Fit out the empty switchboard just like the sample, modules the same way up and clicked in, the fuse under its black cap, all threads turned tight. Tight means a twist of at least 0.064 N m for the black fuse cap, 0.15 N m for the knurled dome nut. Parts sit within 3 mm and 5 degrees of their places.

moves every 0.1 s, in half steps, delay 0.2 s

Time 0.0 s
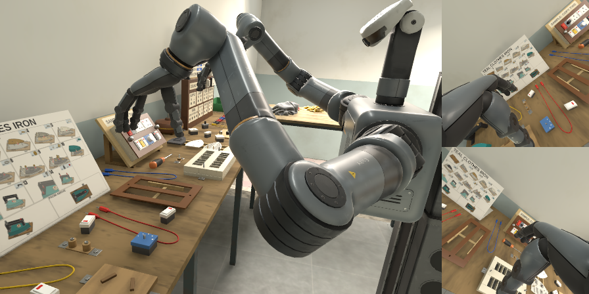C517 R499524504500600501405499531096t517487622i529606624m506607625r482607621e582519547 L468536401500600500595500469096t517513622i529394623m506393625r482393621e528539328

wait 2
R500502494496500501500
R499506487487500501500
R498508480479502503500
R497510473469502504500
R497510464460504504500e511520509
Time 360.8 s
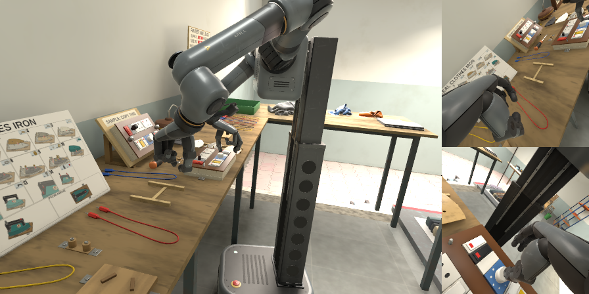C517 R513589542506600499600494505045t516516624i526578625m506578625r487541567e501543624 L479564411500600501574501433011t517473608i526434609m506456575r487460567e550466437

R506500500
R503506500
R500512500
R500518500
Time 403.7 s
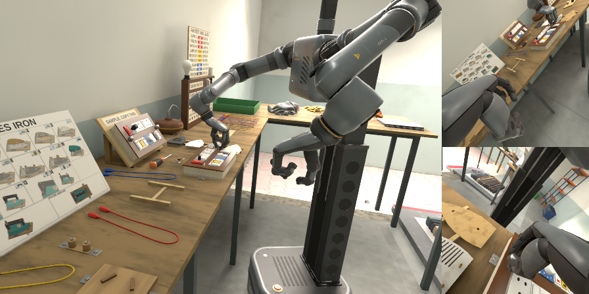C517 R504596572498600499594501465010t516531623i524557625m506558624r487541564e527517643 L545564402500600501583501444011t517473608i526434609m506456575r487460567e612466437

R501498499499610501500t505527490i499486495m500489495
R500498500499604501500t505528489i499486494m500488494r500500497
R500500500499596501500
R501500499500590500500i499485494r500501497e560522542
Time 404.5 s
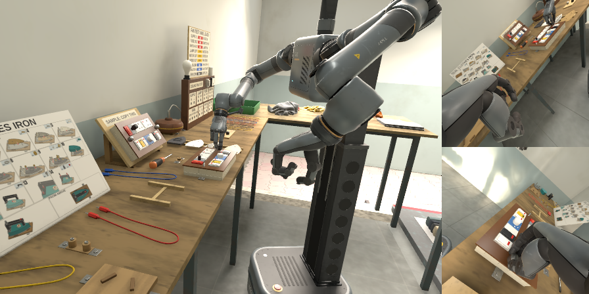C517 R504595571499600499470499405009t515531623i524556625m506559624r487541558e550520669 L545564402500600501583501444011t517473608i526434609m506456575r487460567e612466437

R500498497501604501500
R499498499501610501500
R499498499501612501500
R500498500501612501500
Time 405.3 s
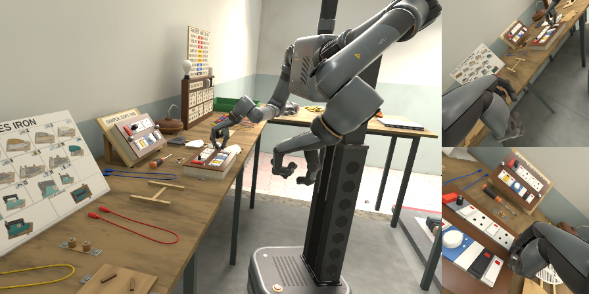C517 R503596572499600498406499535009t516532623i524557625m506558624r486542556e578559642 L545564402500600501583501444011t517473608i526434609m506456575r487460567e612466437

R501496499501554499500
hold
hold
R503496500501500499500
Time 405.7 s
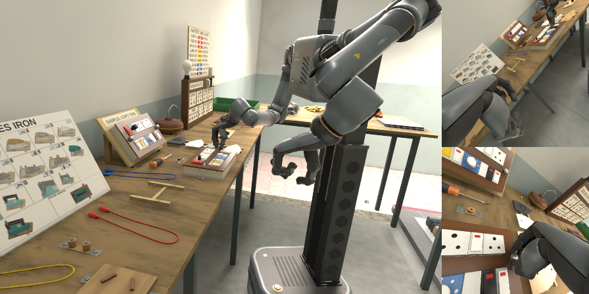C517 R503596572498600499436500577009t516532623i524557625m506558624r486542556e577564622 L545564402500600501583501444011t517473608i526434609m506456575r487460567e612466437

hold
Rt505523492i499487495m500489495
R503494500500496500500t502510497i500495498m500495498
R503494500500492500500t500499500i500501500m500501500
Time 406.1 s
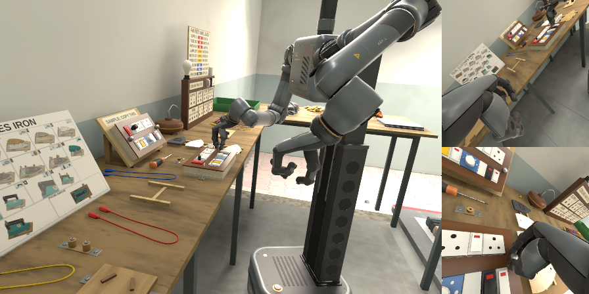C517 R503596572499600500436499577009t516532623i524557625m506558624r486542556e577564621 L545564402500600501583501444011t517473608i526434609m506456575r487460567e612466437

R501492501500490500500i500501500
R501490501500486500500t500498500i500501500m500502500
R501492499500466500500t500499500i500501500m500502500
R501498499501438499500t500496499i500504499m500504499r500500501e497484573
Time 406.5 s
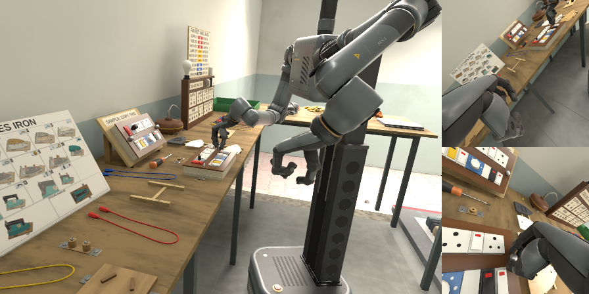C517 R503595572498600500432499573014t516529624i525560625m506560624r486542556e577564623 L545563402500600501583501444011t517473608i526434609m506456575r487460567e612466437

R501500501500414497500t500498500i501507499m500505500r500499505
R501500501499398499500t501499500i501507499e492456619
R503500500499390499500i500504500r500499505
R503498500499386499500r500499505e475424615
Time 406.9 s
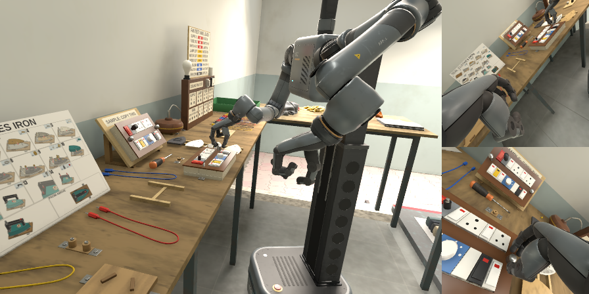C517 R503594572499600501404499529021t516527623i525564624m506565624r487542559e576560637 L545564402500600501583501444011t517473608i526434609m506456575r487460567e612466437

R501500499497386500500i500499500r500499505
R501500499497388500500i500499500
R501498501497394497500r500500502e427390562
R498498504497400497500
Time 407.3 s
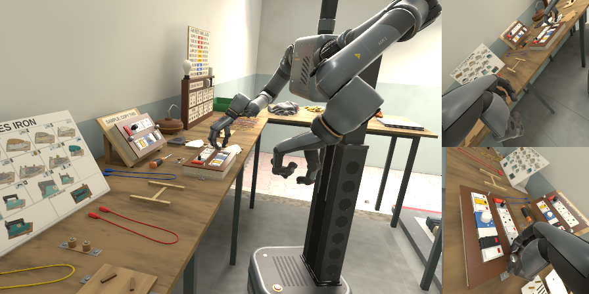C517 R504594571498600501416499446022t517527623i525567624m506566624r487540565e571545661 L545563402500600501583501444011t517473608i526434609m506456575r487460567e612466437

R496498504499406499500
R497498503499412499500
R497498503499414499500
R497498503500412497500
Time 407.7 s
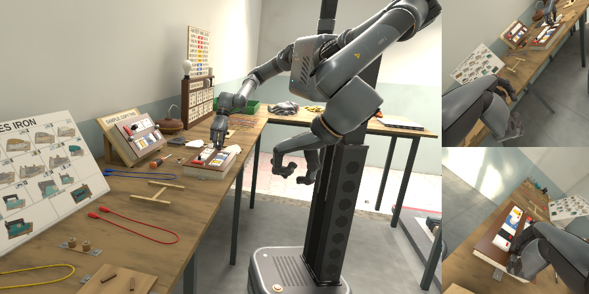C517 R504594571497600501476500403022t517527623i525566624m506566624r487540566e553522670 L545563402500600501583501444011t517473608i526434609m506456575r487460567e612466437

R500496500499408496500
R500496500499400496500
R499496499500394497500
R499498499500390497500
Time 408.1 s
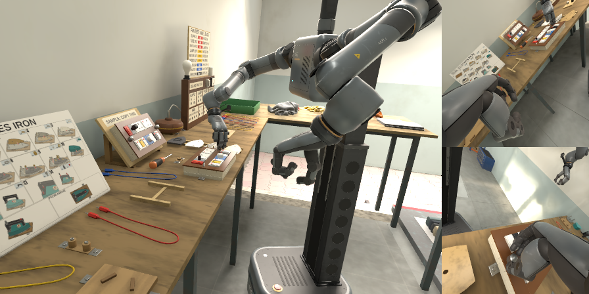C517 R504595572498600500543501410022t517527623i525566624m506566624r487540566e539514663 L545563402500600501583501444011t517473608i526434609m506456575r487460567e612466437

R499498499501386499500
R499500499501394499500
R499504499501408499500e466494431
R499506501503436500500
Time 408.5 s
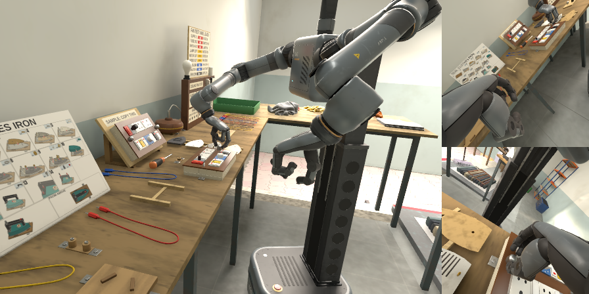C517 R504595572498600498596501471022t517527623i525566624m506566624r487540566e528517646 L545564402500600501583501444011t517473608i526434609m506456575r487460567e612466437

R499502501503472500500
hold
hold
R500500500500500500500
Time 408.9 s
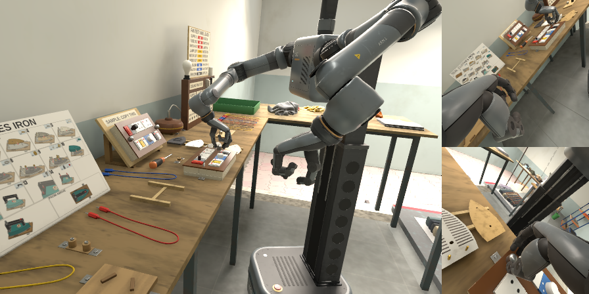C517 R504596572499600499600501509022t517527623i525566624m506566624r487540566e524516636 L545564402500600501583501444011t517473608i526434609m506456575r487460567e612466437

hold
hold
R500500500500502500500t500504500i500496500m500495500
R500502500500506500500
R499502501499508501500t500501500
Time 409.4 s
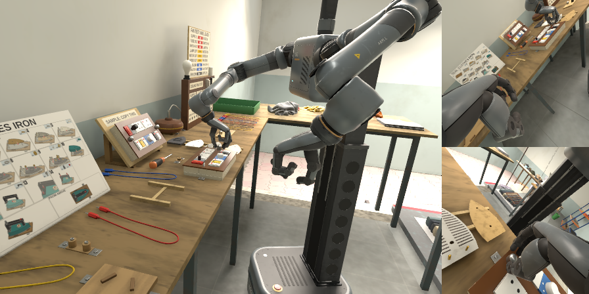C517 R504596572499600499600501509022t517527623i525566624m506566624r487540566e523516636 L545564402500600501583501444011t517473608i526434609m506456575r487460567e612466437

R500500500499506501500t500498500i500496500m500495500
R503498500500506500500t500498500i500496500m500495500
R501500501500506500500i500496500m500495500
R500500500500506500500i500496500m500500499
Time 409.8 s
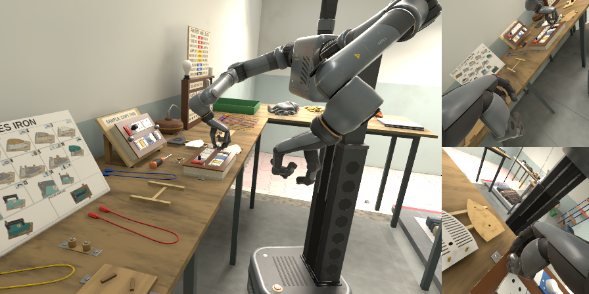C517 R504596572498600498600502504016t517528623i525562624m506561625r487540566e524516637 L545563402500600501583501444011t517473608i526434609m506456575r487460567e612466437

R500500500500512500500i500495500m500501499
R500500500500538500500t501510498i500496499m500495498r500500499
R500500500499566499500t502517496i499493497m500491497r500500497
R500500500499590499500t502515496i500495497e533500565
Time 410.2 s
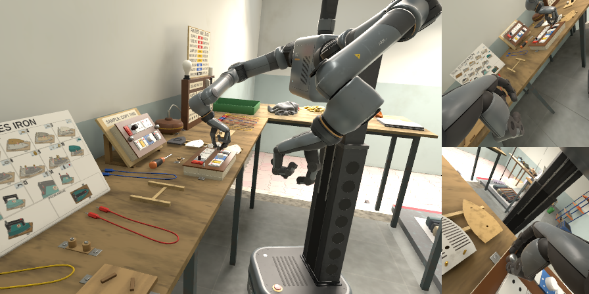C517 R504596572498600499600502498015t517527624i525559625m506559624r487540566e525517638 L545564402500600501583501444011t517473608i526434609m506456575r487460567e612466437

R500500500500604500500t502516495i499493496m500492496r500500497
R501498499500610500500t502518494i499491497m500491496r500500497
R503498500499610501500t502520493i499489496m500489495
R501498501499604501500t502523492i499488496m500488494r500500497e554482567
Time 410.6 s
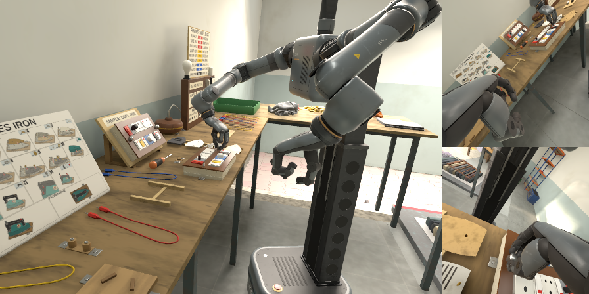C517 R504596572498600499579501438011t517530623i525558624m506557624r487540563e531517651 L545564402500600501583501444011t517473608i526434609m506456575r487460567e612466437

R503500500499596499500t503525490i499487494m500487493r500500497e554498553
R501500499497590500500t503525491m500486493e565526544
R501498499499588501500i499487495r500501497
R503498497499588501500e579570515
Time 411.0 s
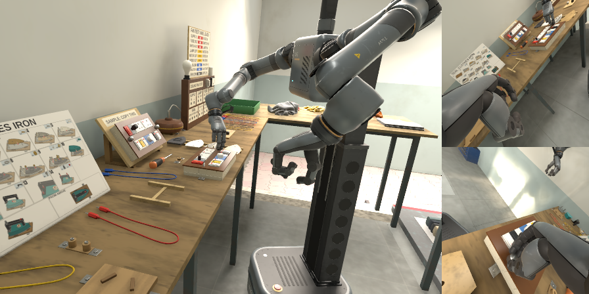C517 R504596571499600500511500401010t516531623i524558624m506557624r487540560e543515665 L545564402500600501583501444011t517473608i526434609m506456575r487460567e612466437

R503498497499592501500
R503498497500598500500r500501499
R502498496500604500500
R502498496500610500500
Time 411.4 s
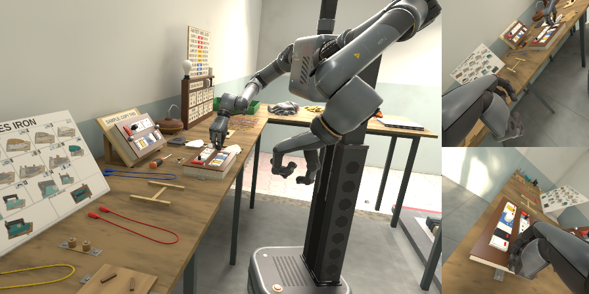C517 R504595571499600499446498416010t516531623i524558624m506557624r487541557e560530669 L545563402500600501583501444011t517473608i526434609m506456575r487460567e612466437

R500498497501612501500
R500498497501612501500
R499498499500612500500e519566379
R499498499500612500500
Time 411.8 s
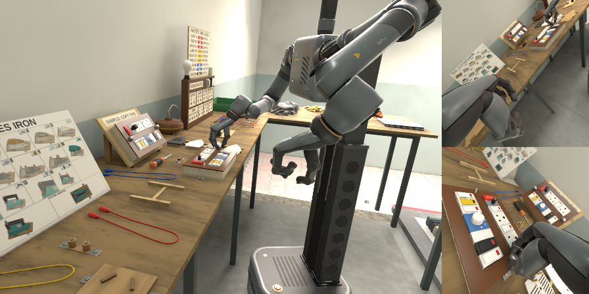C517 R503595572499600499402499482010t516531623i524558624m506557625r486542556e576552654 L545563402500600501583501444011t517473608i526434609m506456575r487460567e612466437

R500496497501600499500
R500496497501584499500e484514406
R501496499501554499500
R501496499500520500500t505525491m500485492r500501500
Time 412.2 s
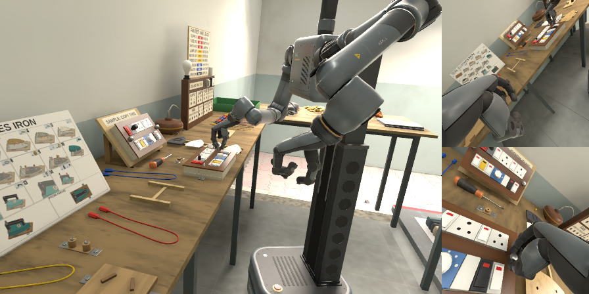C517 R503596572499600499420500560010t516531623i524558624m506557625r486542556e579564628 L545563402500600501583501444011t517473608i526434609m506456575r487460567e612466437

hold
Rt504520493i499490496m500488493
Rt503514496i499493497m500491495
R500496497501496501500t501506498i500497499m500496498
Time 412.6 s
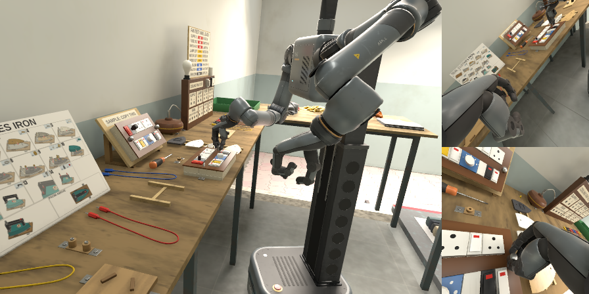C517 R503596572499600499436500577010t517531623i524558624m506557625r486543556e577564621 L545564402500600501583501444011t517473608i526434609m506456575r487460567e612466437

R500494497501492501500t499500500i500499500m500501500
R501492499500490500500t499499500i500501500m500501500
R501490499500486500500t499498500i500501500m500501500
R501492499500464500500t500498500i500501500m500501500
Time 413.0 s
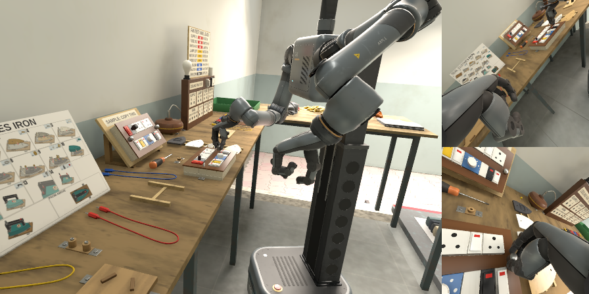C517 R503596572498600500434499575012t517530623i525560625m506558625r486543556e577564622 L545563402500600501583501444011t517473608i526434609m506456575r487460567e612466437

R500498500501438499500t500496500i500504500m500504500e495484575
R500502500501414499500t500498500i500505500m500508499r500498504
R500502500500398500500r500499505e492456619
R503500500499390499500t500501501m500504500r500499505
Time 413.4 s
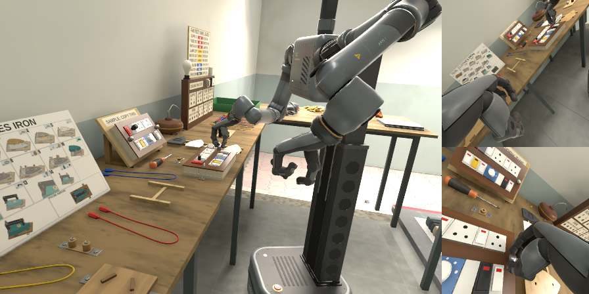C517 R503594572499600500416499554017t516528623i525561625m506561625r486543556e577562631 L545564401500600501583501444011t517473608i526434609m506456575r487460567e612466437

R503498500499388499500t501501500i500501500m500500501r500499506e475424615
R503498500497388500500m500499500
R501500501499388499500r500499504
R501500501499394499500
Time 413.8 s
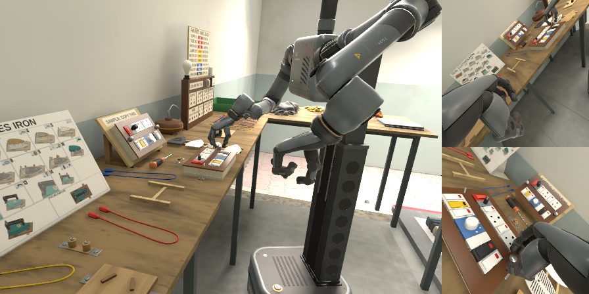C517 R504594571498600501403499475023t516527624i525565625m506567625r487541562e573550656 L545563402500600501583501444011t517473608i526434609m506456575r487460567e612466437

R500498503499400499500
R498498504499406499500r500500501
R496498504497410497500
R496498504500414497500
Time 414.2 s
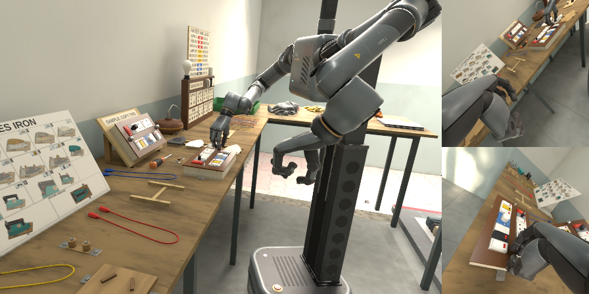C517 R505594571497600501452499412022t517527623i525566625m506566624r487540566e558528669 L545563402500600501583501444011t517473608i526434609m506456575r487460567e612466437

R497498503500412497500
R500498500500408497500
R500496500499402499500
R500496500500394497500
